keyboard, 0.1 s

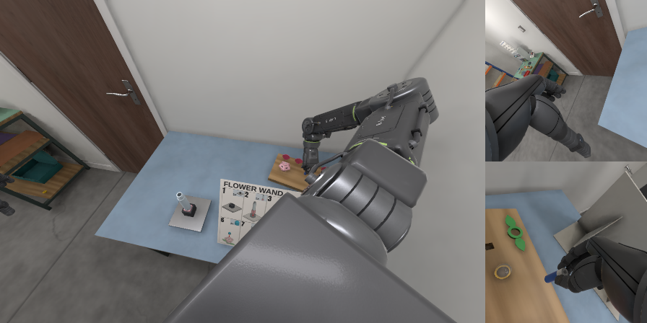R 296 596 430, -2 99 11, 5 11 -99, 6, tips 14 31 105, 20 51 105, 6 48 105, -8 34 49, -18 34 44. L -506 317 159, 0 100 0, 70 0 -71, 81, tips 13 10 103, 18 -89 104, 3 -90 105, -11 -90 102, -24 -88 86. Base. Head -44 51. Camera 742, 0 78 62, 100 0 0

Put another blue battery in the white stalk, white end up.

R> a26 r5 s1 k1 e4 j1 x6
